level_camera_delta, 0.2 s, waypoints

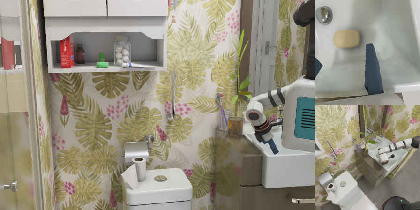R 499 600 1635, 50 85 16, 16 9 -98, 96. Camera 707, 0 24 97, 100 0 0

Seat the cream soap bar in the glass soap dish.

R512517513494510507500
